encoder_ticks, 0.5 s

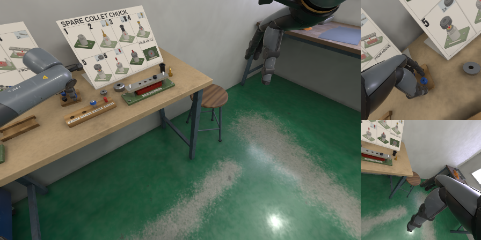R joints 71 71 -27 110 -104 102 -133, 498 -160 270, 0 0 -100, 100 0 0, 96, tips 17 -13 122, 29 106 123, 6 107 125, -18 107 121. L joints 40 76 -40 88 49 -70 66, 649 511 32, 1 0 -100, -75 -66 -1, 16, tips 17 -24 124, 26 -69 125, 6 -44 75, -13 -40 66. Torso joints 550. Base. Camera 130 6 455, 69 5 -73, 7 -100 0
2857,2859,1745,3296,868,3206,537,96,17,-13,122,29,106,123,6,107,125,-18,107,121,2500,2912,1589,3049,2605,1257,2801,16,17,-24,124,26,-69,125,6,-44,75,-13,-40,66,550,0,0,2048

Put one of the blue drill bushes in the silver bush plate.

2857,2859,1745,3296,868,3206,537,96,17,-13,122,29,106,124,6,107,125,-18,107,121,2499,2913,1591,3049,2605,1258,2802,5,17,-32,124,24,-59,125,6,-44,75,-13,-40,66,550,0,0,2048
